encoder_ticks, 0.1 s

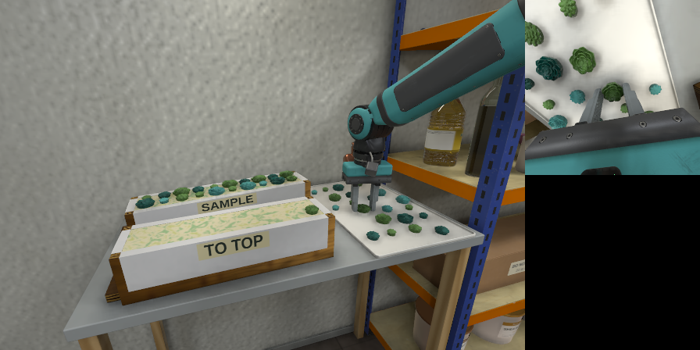R joints -10 13 107 0 60 25, 731 117 16, 0 0 -100, 26 97 0, 36. Camera 184 507 334, 92 -20 -33, -23 -97 -5
1935,2197,3261,2047,2732,2333,36

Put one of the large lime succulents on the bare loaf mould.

1935,2197,3258,2047,2736,2333,33
